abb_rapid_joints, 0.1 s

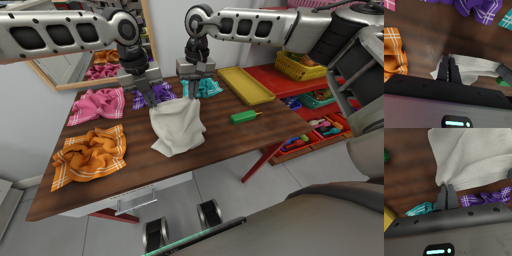R joints 99 36 -95 90 -79 86 -128, 485 -140 818, 0 9 -100, -2 100 9, 2. L joints 103 14 -100 79 106 -81 65, 480 5 819, 0 -9 -100, 3 -100 9, 4. Torso joints 231. Base. Head -17 50. Camera 113 -23 1099, 61 -19 -77, -30 -96 0
T_ROB_R: MoveAbsJ [99.1,35.7,-95.2,89.9,-79.4,86.1,-127.6], vmax, fine, tool0;
T_ROB_R: g_MoveTo 2.3;
T_ROB_L: MoveAbsJ [102.7,13.5,-100.1,79.4,105.5,-81.1,65.4], vmax, fine, tool0;
T_ROB_L: g_MoveTo 4.0;
Set_torso [230.7];
Set_base [0.0,0.0,0.0];
Set_head [-17.2,50.2];

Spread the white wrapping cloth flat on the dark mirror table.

T_ROB_R: MoveAbsJ [96.3,32.9,-96.4,83.8,-81.3,83.9,-131.2], vmax, fine, tool0;
T_ROB_R: g_MoveTo 0.0;
T_ROB_L: MoveAbsJ [99.9,11.1,-102.2,72.7,104.7,-79.0,60.7], vmax, fine, tool0;
T_ROB_L: g_MoveTo 0.0;
